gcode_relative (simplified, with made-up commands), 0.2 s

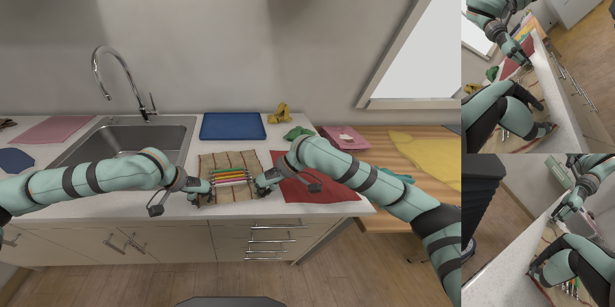R 422 -101 930, -1 0 -100, -3 100 0, 0, tips 12 36 102, 14 44 103, 5 38 52. L 396 83 937, 0 0 -100, -33 94 0, 12, tips 11 -21 104, 13 -56 106, 5 -36 62. Base. Head 0 35. Camera 154 0 1363, 73 0 -68, 0 -100 0

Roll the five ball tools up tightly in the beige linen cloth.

T2 G91 G1 X0.1 Y-0.9 Z-4.9 A0.0 B0.0 C0.0 S11.8
